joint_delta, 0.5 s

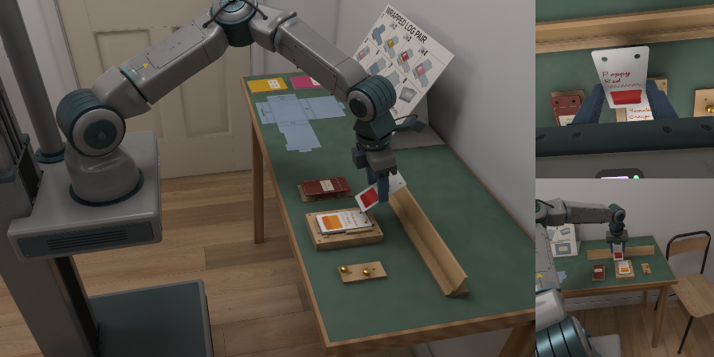R joints -24 64 -74 90 -107 -69 -61, 641 -171 92, 20 -1 -98, -2 -100 0, 53. Torso joints 475. Base. Camera 252 -886 715, 16 78 -61, 98 -20 0

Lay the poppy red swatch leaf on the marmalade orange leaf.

R547551495402348349574494
